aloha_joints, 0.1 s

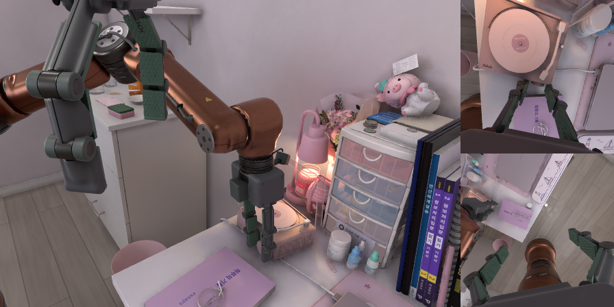R joints 158 47 -110 63 139 -104 43, 695 -133 366, 0 0 -100, 0 -100 0, 138. L joints 131 41 -112 70 122 -69 83, 834 106 43, 10 -2 -99, 59 -80 8, 41. Torso joints 119. Camera 812 -378 490, -8 89 -45, 99 11 3
[2.278, 0.709, -1.953, 1.225, 2.122, -1.204, 1.447, 0.30, 2.756, 0.815, -1.926, 1.096, 2.429, -1.819, 0.755, 1.00, 0.119]

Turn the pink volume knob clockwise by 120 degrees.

[2.313, 0.893, -1.988, 1.492, 2.077, -0.905, 1.518, 0.30, 2.761, 0.813, -1.924, 1.090, 2.429, -1.825, 0.755, 1.00, 0.116]
